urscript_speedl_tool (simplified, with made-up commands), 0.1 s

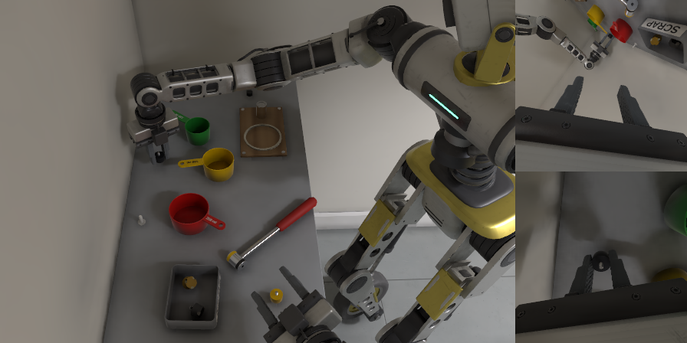R -244 957 935, 0 100 0, 85 0 53, 24. L 26 798 471, -47 17 86, -75 44 -50, 53. Base. Camera 991, 0 73 68, 100 0 0

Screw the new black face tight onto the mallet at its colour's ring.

right: speedl(in_tool([-0.127, 0.002, -0.137, 0.08, -0.44, -0.27]), a=5)
right: rq_move(255)
left: speedl(in_tool([-0.008, -0.003, 0.018, 0.00, 0.00, 0.00]), a=5)
left: rq_move(132)
set_base([0.000, 0.000, 0.00])
